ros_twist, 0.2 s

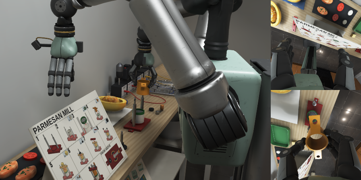R 264 -613 232, -1 0 -100, -100 -4 1, 54, tips 0 -34 144, 23 30 146, 0 38 147, -23 29 146. L 482 -64 376, 0 0 -100, 0 -100 0, 126, tips 0 76 145, 23 -74 147, 0 -74 147, -23 -74 147. Base. Camera 213 964 697, 5 -95 -30, -100 -7 5

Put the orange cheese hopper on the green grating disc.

right_twist: {linear: {x: -0.088, y: -0.116, z: -0.063}, angular: {x: 0.01, y: 0.01, z: -1.09}}
right_gripper: {position: 0.039}
right_thumb: {thumb_x: 0.000, thumb_y: 0.000, thumb_z: 0.000}
right_index: {index_x: 0.000, index_y: 0.000, index_z: 0.000}
right_middle: {middle_x: 0.000, middle_y: 0.000, middle_z: 0.000}
right_ring: {ring_x: 0.000, ring_y: 0.000, ring_z: 0.000}
left_twist: {linear: {x: 0.000, y: 0.000, z: 0.000}, angular: {x: 0.00, y: 0.00, z: 0.00}}
left_gripper: {position: 0.126}
left_thumb: {thumb_x: 0.000, thumb_y: 0.000, thumb_z: 0.000}
left_index: {index_x: 0.000, index_y: 0.000, index_z: 0.000}
left_middle: {middle_x: 0.000, middle_y: 0.000, middle_z: 0.000}
left_ring: {ring_x: 0.000, ring_y: 0.000, ring_z: 0.000}
cmd_vel: {linear: {x: 0.000, y: 0.000}, angular: {z: 0.00}}
